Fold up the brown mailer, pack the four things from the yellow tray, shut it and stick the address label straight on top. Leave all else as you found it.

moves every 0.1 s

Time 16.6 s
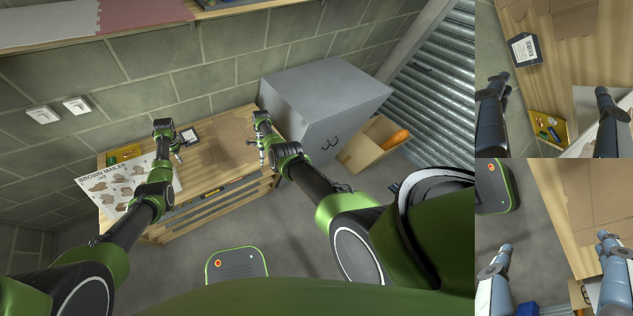C557 R532706390500600500483500599126t500425646i512574647m488574647e541620326 L416696392492588547515548413126t500575645i512426647m488426647e433634295 E490557

R500498497 L500499498
R502497506504501502500 L501497500
R504494520510502506500 L501493502501498500500
R507491532516504509500 L502490504
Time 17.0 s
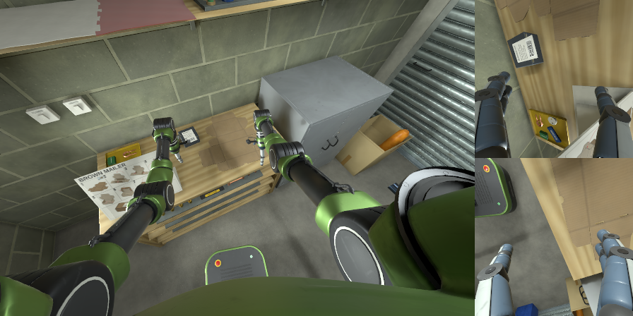C557 R533706394497600505484494599126t500425646i512574647m488574647e542620326 L416696393491588547516548414126t500575645i512426647m488426647e433634295 E490557

R509487540520506511500 L502487505502497499500
R511480541521508510500 L502487506502497499500
R512472541521510509500 L502487506502497499500
R513462538520512507500 L501487506501497500500
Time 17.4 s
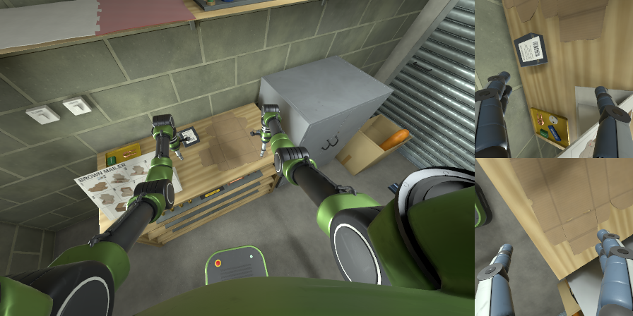C557 R536700408488595527495472596126t500425646i512574647m488574647e547624324 L417692395491587549519550415126t500575645i512426647m488426647e433633296 E490557

R514454534520514505500 L501487505501497500500
R514448530519515504500 L501487505501497500500
R515445527520515503500 L502487505502497499500
R515444525520515503500 L502487506502497499500
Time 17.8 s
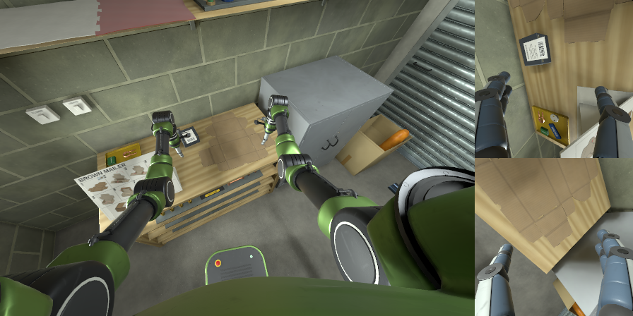C557 R540684418490587548511453587126t500425646i512574647m488574647e550629320 L417688397489586549522551416126t500575645i512426647m488426647e433631298 E490557

R515443524520515503500 L502487506502497499500
R515440524519514502500 L501487506502497500500
R516437523517514501500 L501487506502497500500
R516434522515514500500 L501487506502497500500
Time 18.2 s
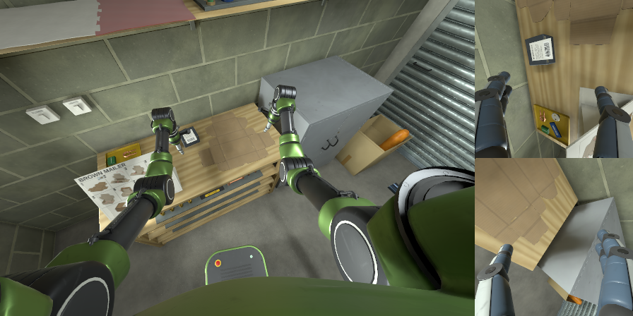C557 R545665427497575566525437573126t500425646i512574647m488574647e552631318 L418684400488585551525552418126t500575645i512426647m488426647e433630299 E490557

R516432520512514499500 L502487505502496499500
R516432519510513499500 L502487505
R516432519509512498500 L502487505501497499500
R513445516508510498500 L502487506501497499500
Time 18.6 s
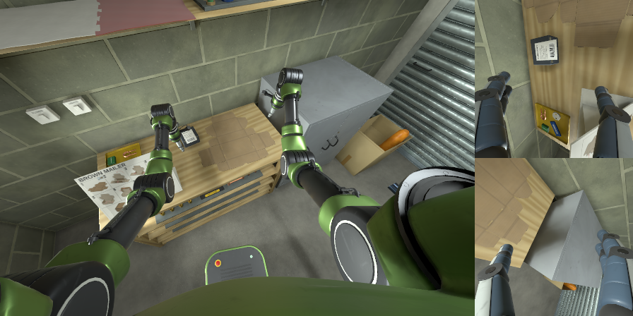C557 R551644434508567573533429562126t500425646i512574647m488574647e552627322 L418680402487585552528553420126t500575645i512426647m488426647e433629301 E490557

R508465510 L502487506502497499500
L502488506502497500500
R501494500501501500500 L502487505502497500500
L501487505502497500500
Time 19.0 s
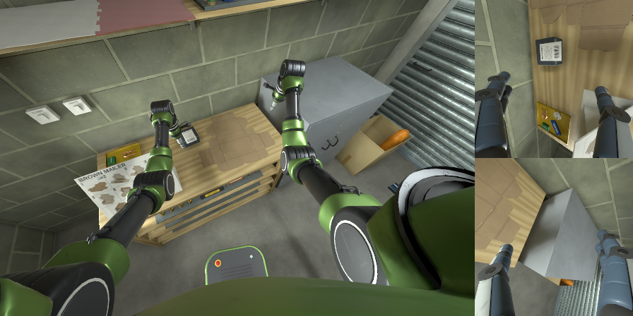C557 R552638436512565575535427558126t500425646i512574647m488574647e552624324 L419677404485584553531554422126t500575645i512426647m488426647e434627302 E490557

L501487505502497499500
L501487506501497499500
L501487506501497499500
L502487506501496500500
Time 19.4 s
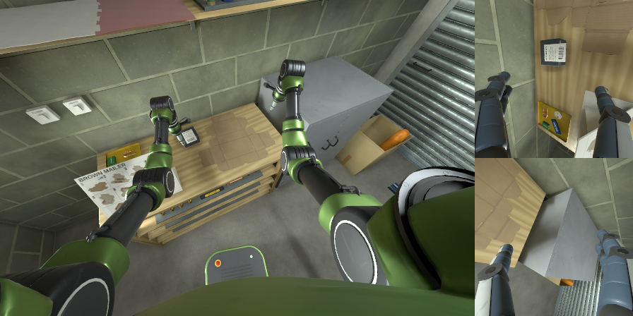C557 R552638436512565575535427558126t500425646i512574647m488574647e552624324 L419673406484583553534555424126t500575645i512426647m488426647e434625304 E490557

L502487505502497500500
L502487505502497500500
L501487505502497499500
L501487505502497499500
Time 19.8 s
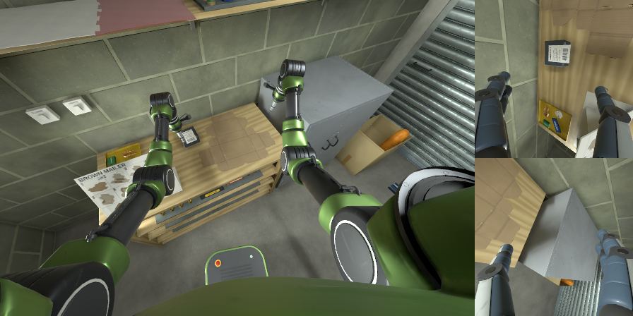C557 R552638436512565575535427558126t500425646i512574647m488574647e552624324 L420669408483582554537556426126t500575645i512426647m488426647e434624305 E490557

L501487506502497499500
L501487506502497499500
L501487506502497500500
L502487506501497500500
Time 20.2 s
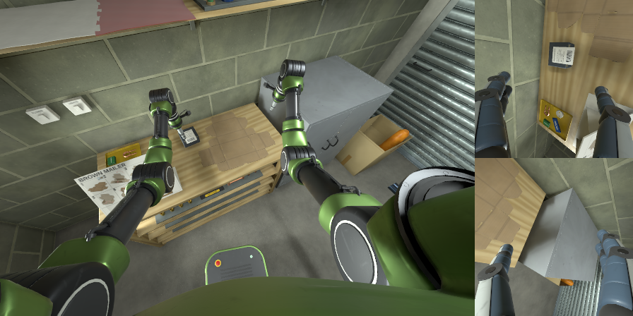C557 R552638436512565575535427558126t500425646i512574647m488574647e552624324 L420665411481581555540558429126t500575645i512426647m488426647e434622307 E490557

L502487505501496500500
L502487505501497499500
L502487505502497499500
L501487505502497499500
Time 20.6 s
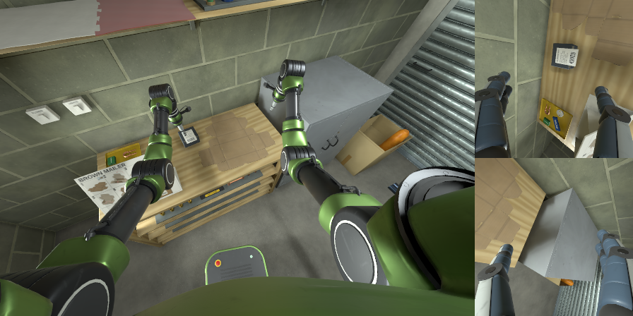C557 R552638436512565575535427558126t500425646i512574647m488574647e552624324 L421662413480581556542558431126t500575645i512426647m488426647e435620308 E490557

L501487505502497499500
L501487505502497500500
L502487506502497500500
L502487506502497500500
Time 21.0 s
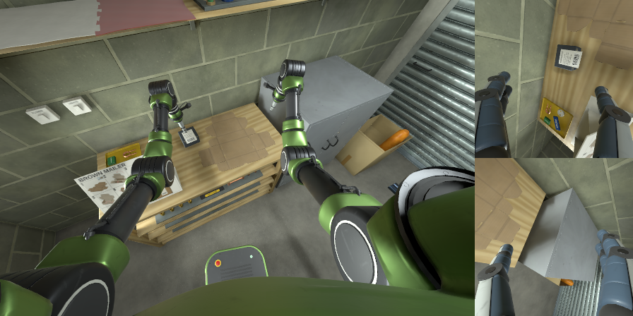C557 R552638436512565575535427558126t500425646i512574647m488574647e552624324 L421658415478580556545559433126t500575645i512426647m488426647e435618310 E490557

L502487506502497499500
L501487505501497499500
L501487505501497499500
L501487505501497500500
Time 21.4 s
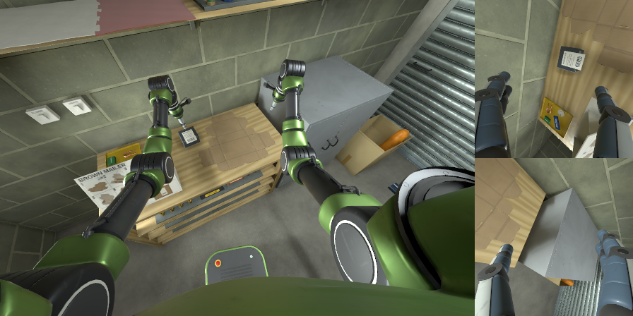C557 R552638436512565575535427558126t500425646i512574647m488574647e552624324 L422654418477579557548560436126t500575645i512426647m488426647e435615312 E490557

L501487505502496500500
L502487505
L502487506502497499500
L502487506502497499500
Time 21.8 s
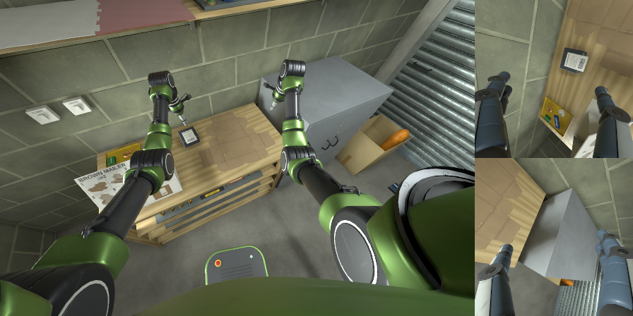C557 R552638436512565575535427558126t500425646i512574647m488574647e552624324 L422650420475578557550561438126t500575645i512426647m488426647e436612313 E490557

L501487506502497499500
L501487505502497499500
L501487505502497500500
L501487505502497500500
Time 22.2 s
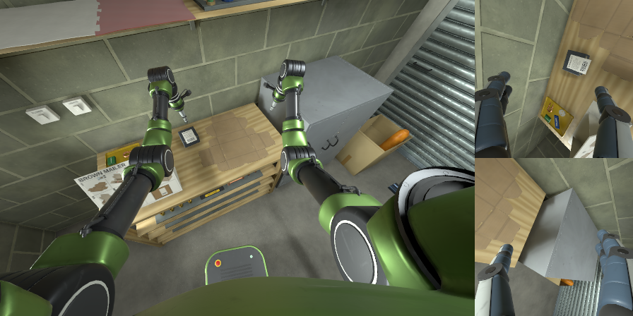C557 R552638435512565575535427558126t500425646i512574647m488574647e552624324 L423646422474577558552562441126t500575645i512426647m488426647e436610315 E490557

L501487505501497500500
L501487505501497499500
L502487505502497499500
L502487505502497499500
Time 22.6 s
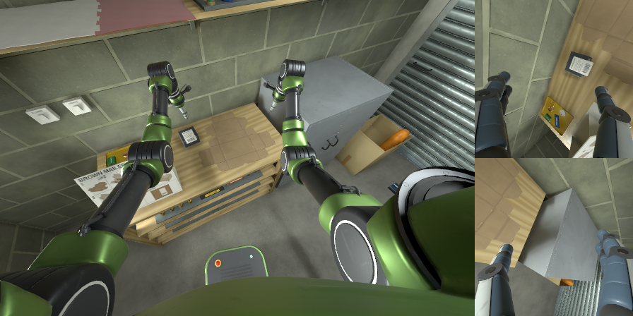C557 R552638435512565575535427558126t500425646i512574647m488574647e552624324 L423643424472577558555562444126t500575645i512426647m488426647e436606316 E490557

L502487505502497499500
L501489504501497500500
hold
hold
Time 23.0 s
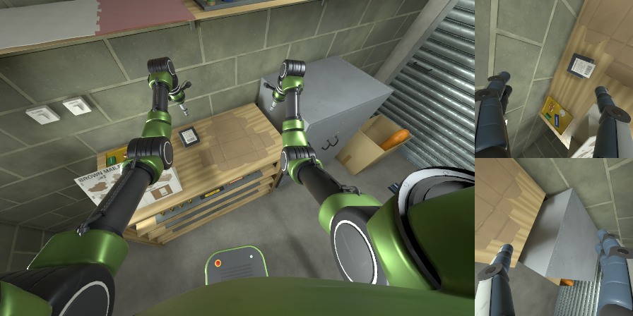C557 R552638435512565575535427558126t500425646i512574647m488574647e552624324 L423640426471576558557563446126t500575645i512426647m488426647e437604318 E490557

hold
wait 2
R499498498 L500499497
R499497497 L500498496
hold
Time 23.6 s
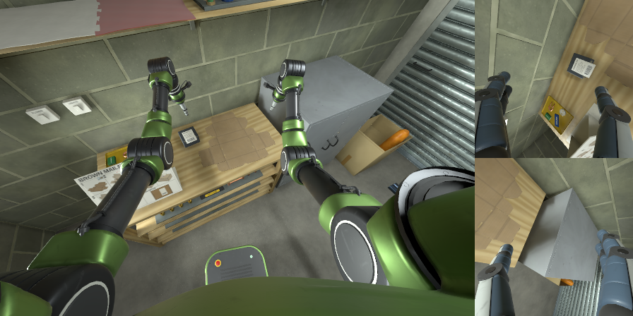C557 R552637435512565575535427558126t500425646i512574647m488574647e552624324 L423640426471576558557563447126t500575645i512426647m488426647e437604318 E490557

L499498496
hold
hold
hold
L500499498
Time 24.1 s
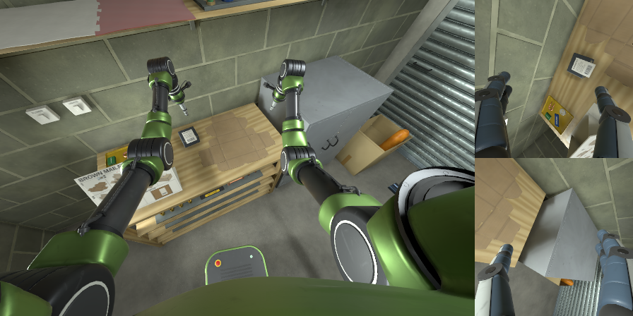C557 R552637435512565575535427558126t500425646i512574647m488574647e552624324 L423639426471576558557563446126t500575645i512426647m488426647e437604318 E490557

B501498501
B503491505
B507481511
B511470518
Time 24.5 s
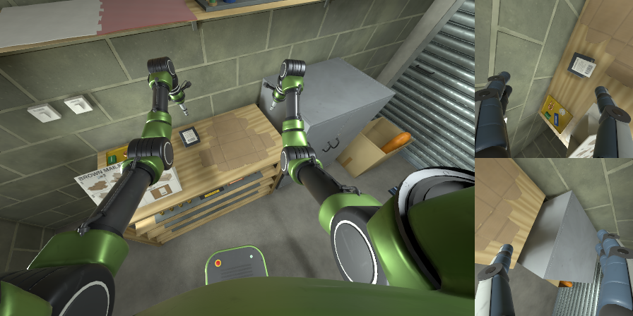C557 R553636436512565575535426558126t500425646i512574647m488574647e554624324 L424639426471576558557563447126t500575645i512426647m488426647e438604319 E490557

B515460523
B518452527
B521446531
B523441534
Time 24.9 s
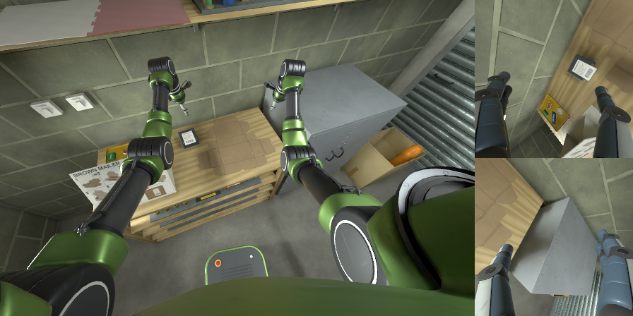C557 R552637436512565575535427558126t500425646i512574647m488574647e551624322 L423639426471576558556563446126t500575645i512426647m488426647e435604317 E490557

B524439536
B524439536
B523441535
B522444532
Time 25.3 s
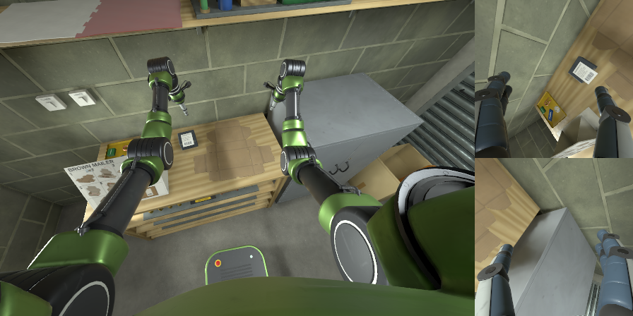C557 R552637435512565575535427558126t500425646i512574647m488574647e550624322 L423639426471576558556563446126t500575645i512426647m488426647e435604317 E490557

B519449529
B516456525
B513466520
B509476514
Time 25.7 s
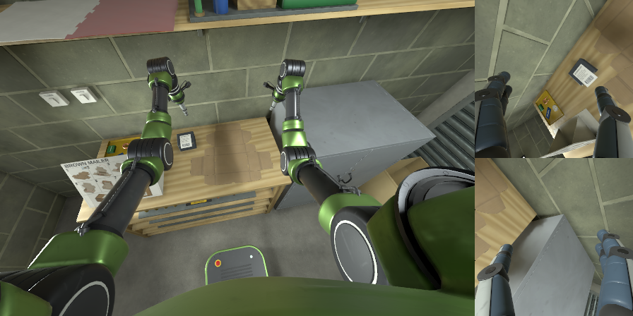C557 R551638435512565575536427558126t500425646i512574647m488574647e550624322 L422639425470576558556563446126t500575645i512426647m488426647e434604316 E490557

B505487508
hold
hold
hold
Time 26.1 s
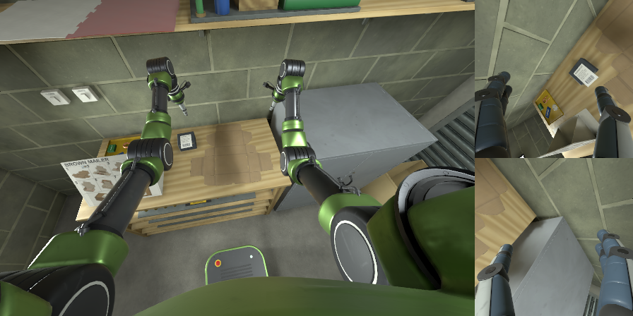C557 R552637435512565575535427558126t500425646i512574647m488574647e552624324 L423639425471576558557563447126t500575645i512426647m488426647e437605317 E490557

hold
hold
hold
hold
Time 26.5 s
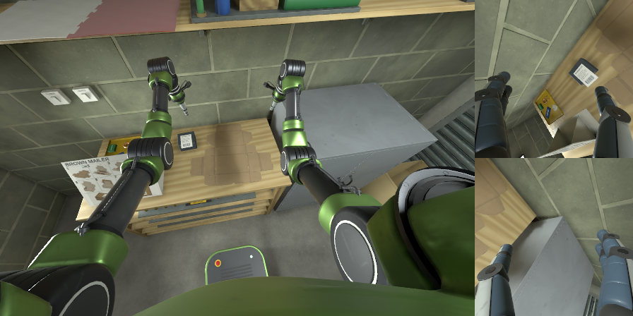C557 R552637435512565575535427558126t500425646i512574647m488574647e552624324 L423639426471576558556563446126t500575645i512426647m488426647e436604317 E490557

hold
hold
hold
R499499498 L499500497
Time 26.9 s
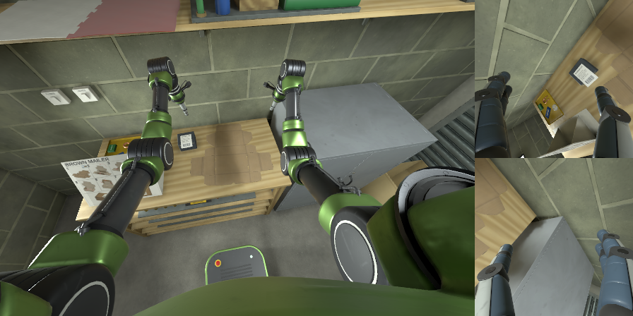C557 R552637435512565575535427558126t500425646i512574647m488574647e552624324 L423639426471576558557563447126t500575645i512426647m488426647e437604318 E490557

R500503499e500501502 L500503498e500499502
R500508499e500506502 L501507499e500503502
R500513499e500512502 L500513499e500509502
R500518498e500517502 L500518498e500515502
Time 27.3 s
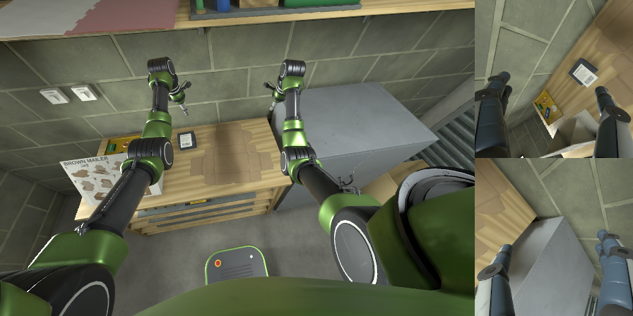C557 R552637435512565575535427558126t500425646i512574647m488574647e552623324 L423639426471576558557563446126t500575645i512426647m488426647e437603318 E490557

R500523498e500521502 L499524498e500520502
R499528498e500525501 L499528497e500523502
R499532498e500527501 L500532498e500525501
R499532499e500527501 L500531498e500525502
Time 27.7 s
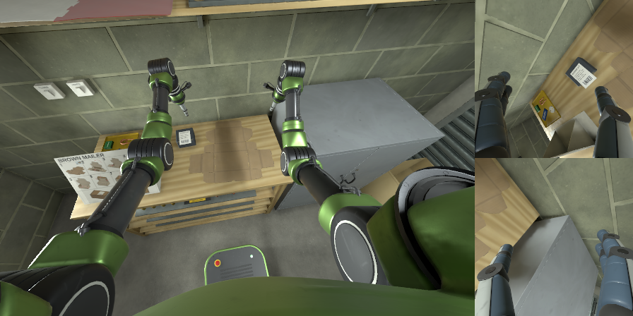C557 R552638435512565575535427558126t500425646i512574647m488574647e552623324 L423641426471576558557563446126t500575645i512426647m488426647e437603318 E490557

R500531499e500527501 L500531498e500525502
R500529499e500527502 L500529498e500524502
R500528498e500527502 L500528498e500524502
R500526498e500526502 L500526498e500524502
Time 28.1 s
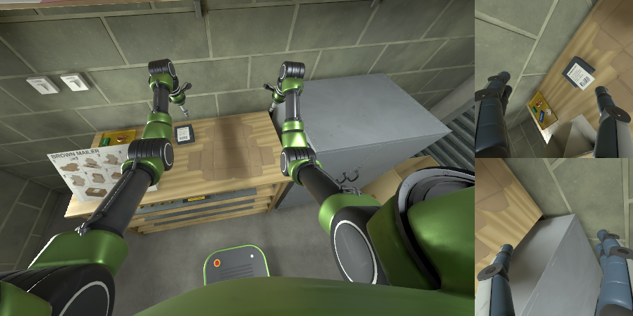C557 R552639435512565575535427558126t500425646i512574647m488574647e552623324 L423641426471576558557563446126t500575645i512426647m488426647e437604317 E490557

R500526498e500526502 L499527498e500524502
R500526499e500525502 L499526498e499523502
R500526499e500525502 L499526498e499523502
R499527499e500526502 L500527498e500523502
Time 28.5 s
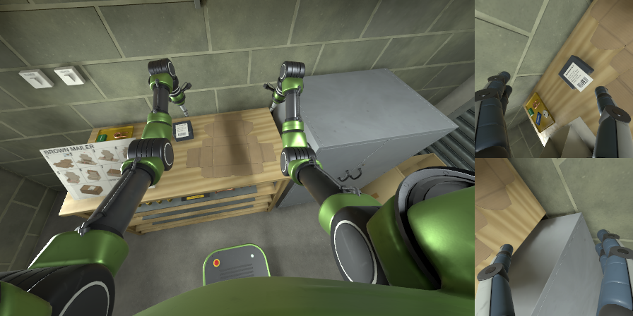C557 R552639435512565575535427558126t500425646i512574647m488574647e552623324 L423641426471576558557563446126t500575645i512426647m488426647e437604317 E490557

R499527498e499526502 L500527498e500524502
R499526498e499526502 L500527498e500524502
R500527498e500526502 L500528498e500524502
R500527499e500526502 L500527498e500524502
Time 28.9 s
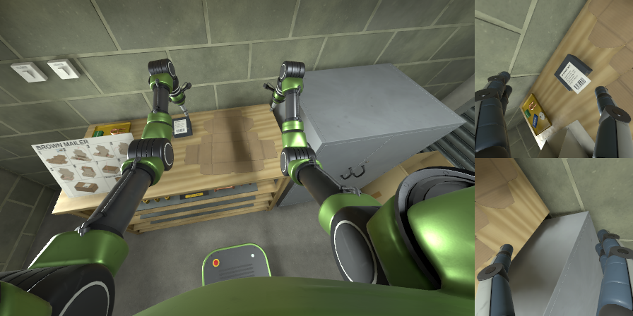C557 R552639435512565575535427558126t500425646i512574647m488574647e552623324 L423641426471576558557563446126t500575645i512426647m488426647e437604318 E490557

R500528499e500527502 L500528498e500524502
R500527499e500527502 L500527498e500524502
R500528498e500527502 L500527498e500524502
R500526498e500526502 L500526498e500524502
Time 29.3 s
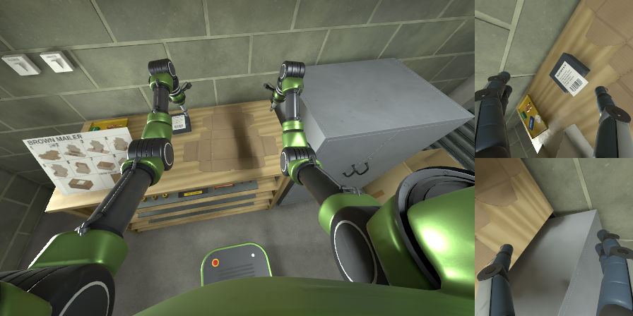C557 R552639435512565575535427558126t500425646i512574647m488574647e552623324 L423641426471576558557563446126t500575645i512426647m488426647e437603318 E490557

R499527498e500526502 L499527498e500524502
R499526499e500526502 L499527498e499524502
R499528499e499526502 L499528498e499524502
R500527499e500526502 L500527499e500524502
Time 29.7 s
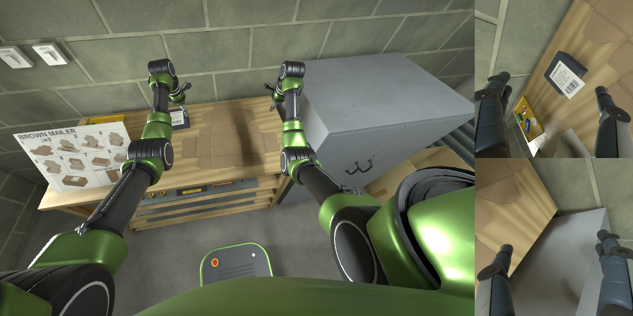C557 R552639435512565575535427558126t500425646i512574647m488574647e552623324 L423641426471576558557563446126t500575645i512426647m488426647e437603318 E490557

R500528499e500527502 L500528499e500524502
R500528498e500527502 L500528498e500525502
R500527498e500527502 L500527498e500525502
R500527498e500527502 L500527498e500525502
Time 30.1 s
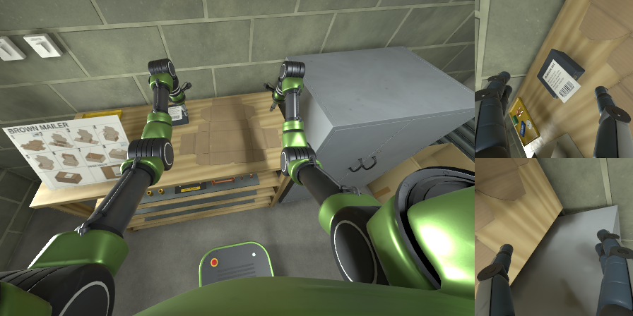C557 R552639435512565575535427558126t500425646i512574647m488574647e552623324 L423641426471576558557563446126t500575645i512426647m488426647e437603318 E490557

R500525499e500526503 L500525498e500524502
R500522499e500524504 L500522498e500523503
R499517499e500519503 L500517498e500518502
R499511499e499513503 L500511498e500511502
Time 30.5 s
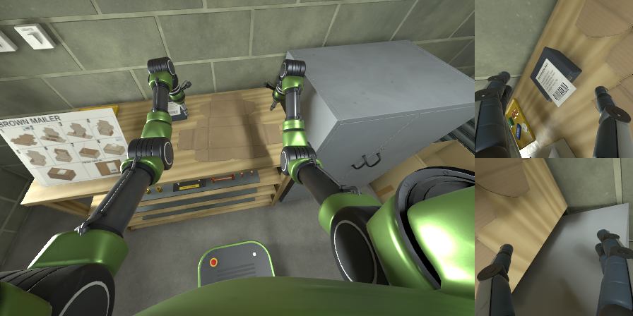C557 R552637435512565575535427558126t500425646i512574647m488574647e552623324 L423639426471576558557563447126t500575645i512426647m488426647e437603318 E490557

hold
hold
R500500498
hold
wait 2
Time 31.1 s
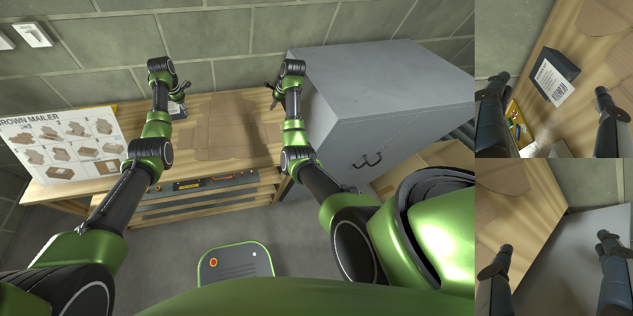C557 R552637435512565575535427558126t500425646i512574647m488574647e552624325 L423639426471576558557563447126t500575645i512426647m488426647e437604318 E490557

R500502499499500500500 L499502499
R499514502496500501500 L498512498500498501500
R498528506492499501500 L497524498500496501500
R497539509488499502500 L496534497500494502500
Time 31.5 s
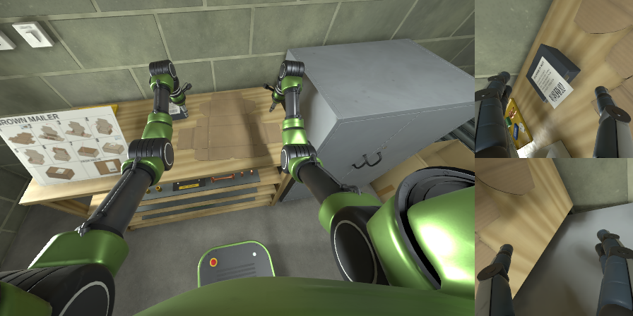C557 R552642437511569572536430562126t500425646i512574647m488574647e552623326 L423643426469576557557563448126t500575645i512426647m488426647e437605318 E490557

R497543510487499502500 L496538498501494502500
R498540507 L497536498
R499535503 L498533497
R499527499 L499526497
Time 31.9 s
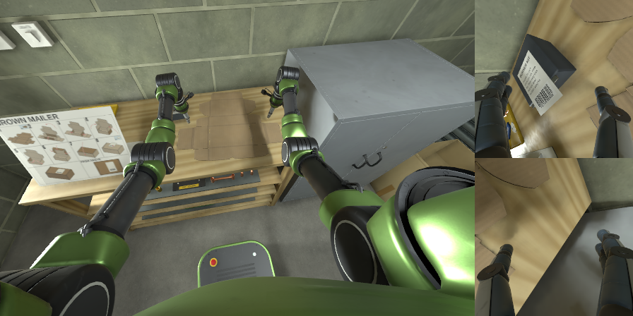C557 R551655439509576565536437569126t500425646i512574647m488574647e552617329 L422655425465575556559564451126t500575645i512426647m488426647e437607316 E490557

R500520498 L500520497
R500514498 L500513498
R500509499 L500510498
R500506499 L500506498
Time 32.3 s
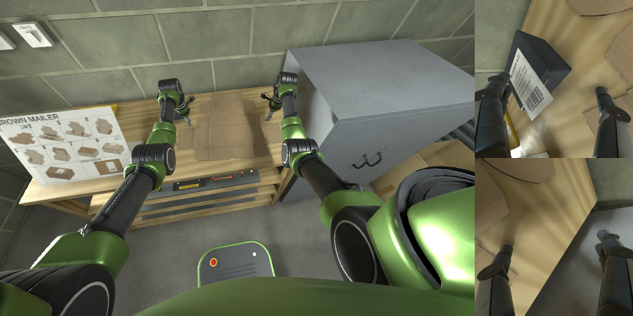C557 R551660439509576565536437569126t500425646i512574647m488574647e552618329 L422659426465575556559564451126t500575646i512426647m488426647e438608316 E490557

R499505499 L499505498
L499505499500499500500
hold
Rt500498499 Lt500502499
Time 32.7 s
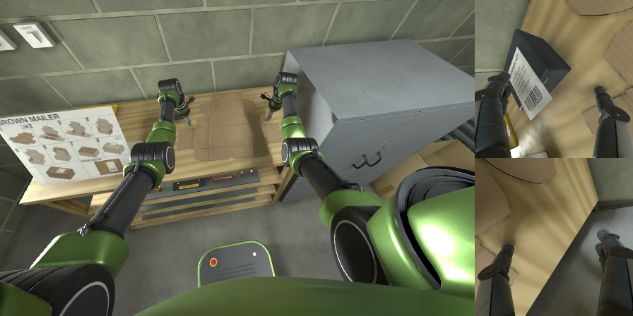C557 R551660440509576564537438569126t500427646i512574647m488574647e552618330 L422660426465575556559564451126t500574646i512426647m488426647e437607317 E490557

R500504500
Rt500497499
Lt500503499
R499503499501500499500t500497499 L500503499501501502500
R498501499501500498500t500496499 L501501498502502503500
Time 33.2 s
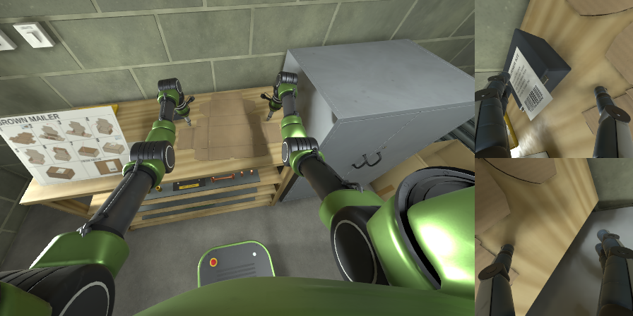C557 R551660440509576564537438569126t500426646i512574647m488574647e553617330 L422659426465576556559563451126t500574646i512426647m488426647e437607318 E490557

R498500496t500496498 L501501495
R499500490502500498500 L500501489502500502500t500503499
R500500480503500499500 L499502479502498500500
R503499470504500499500t500495498 L500502467502495498500t500504498
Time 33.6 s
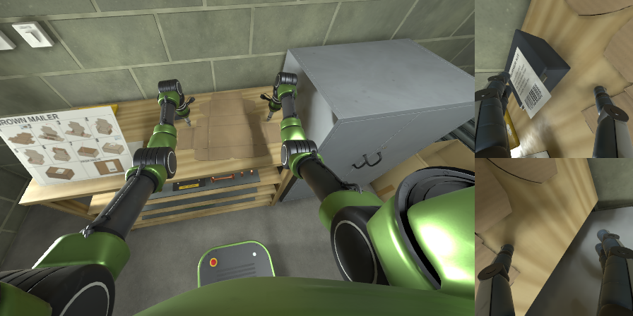C557 R551659437510576565536437569126t500426646i512574647m488574647e552620327 L422659424465574557558565451126t500574646i512426647m488426647e438612314 E490557

R504499463505500500500 L500503459502493496500
R505500461506501500500t500496498 L500504455502492495500t500505498
R506500460506501500500 L500504455502491494500t500505498
R506500461507501500500 L500504455502491494500
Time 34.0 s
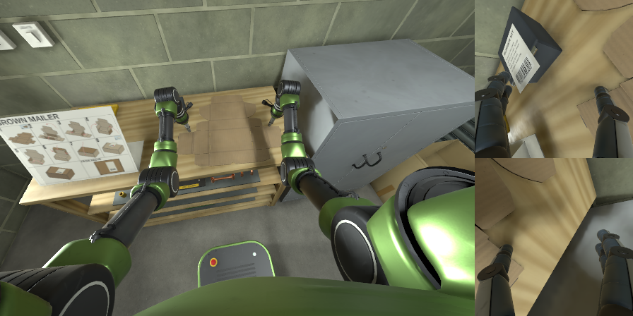C557 R552659427510572569536433565126t500425646i512574647m488574647e553633317 L422659412465575556565563458126t500575646i512426647m488426647e438627304 E490557

R506500461506501500500 L500505455502490494500t500504498
R506500461507501500500 L500505455502490494500
R506500461506501500500 L500505455502490494500
R506500461506501500500 L501505455502490494500
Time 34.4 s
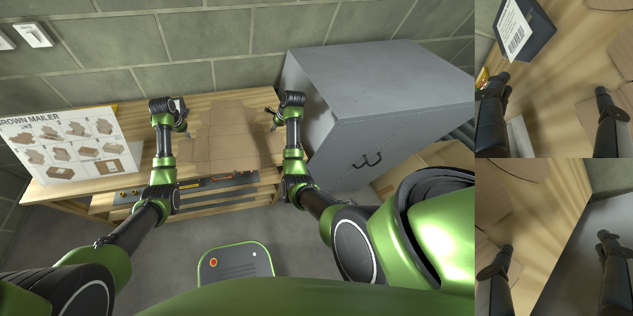C557 R554658415510567574537429559126t500426646i512574647m488574647e554642305 L422660398464576554574558467126t500575646i512426647m488426647e438637293 E490557

R506500462506501500500t500495498 L501505455501491494500
R506500462505501500500 L502505455501492494500
R506501462505501500500 L502505456501493495500
R505501462504501500500 L503505456501494496500
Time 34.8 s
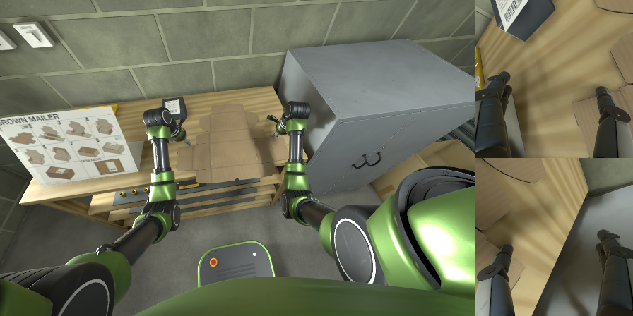C557 R556658404511562577538425555126t500425646i512574647m488574647e554649294 L423661385465578553581553475126t500576645i512426647m488426647e438645282 E490557

R505501464 L503504459500495498500
R505502468 L503503463500497499500t500502499
R504502474501500500500 L503503470
R503502480 L502503477
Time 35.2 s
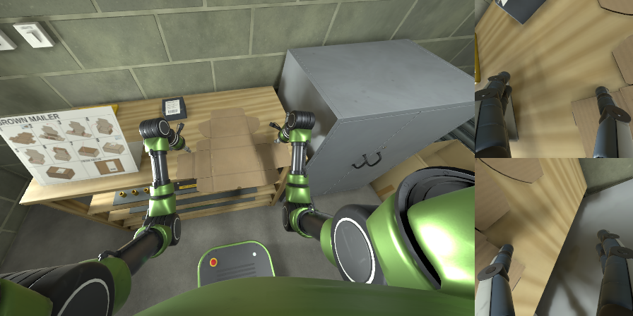C557 R558657395511560579539424552126t500426646i512574647m488574647e554653285 L424662374465578552584551480126t500576645i512426647m488426647e438650273 E490557

R502502486 L502502484499499501500t500502499
Rt500494497 Lt500502499
hold
hold
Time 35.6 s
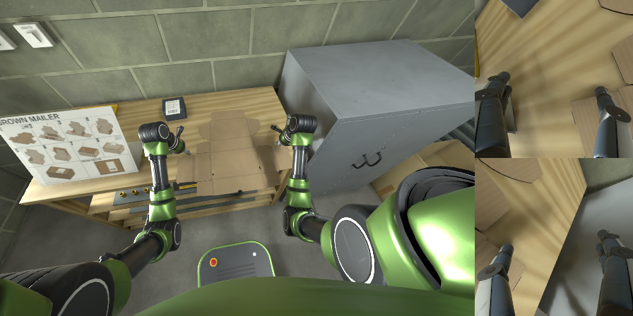C557 R558657392511560579539424552126t500426646i512574647m488574647e554654282 L425662370465578551584550480126t500575645i512426647m488426647e439651270 E490557

Rt500493497
hold
R500499498501500499500 L499500499501502501500
R499484501507501500500 L498492504504506501500
R497466504513503501500 L497483511508511501500
R492449505519504503500 L497480517510516499500t500501499
